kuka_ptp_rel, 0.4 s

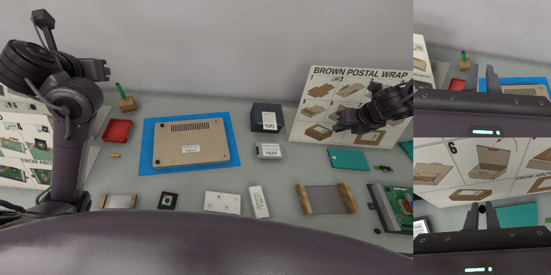R joints 94 75 -105 94 -61 -7 -69, 527 -441 122, 32 -2 -95, -7 -100 0, 12. L joints 15 26 -3 136 65 -106 137, 500 330 332, 78 8 -62, 10 -99 0, 14. Torso joints 747. Base. Camera 123 5 643, 52 5 -85, 9 -100 0

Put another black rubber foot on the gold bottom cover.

R: PTP_REL {A1 1.56, A2 -9.37, A3 -2.05, A4 5.67, A5 -0.47, A6 -2.78, A7 8.88}
R: GRIP(0.0)
L: PTP_REL {A1 0.04, A2 -0.08, A3 0.12, A4 0.06, A5 -0.39, A6 -0.07, A7 0.24}
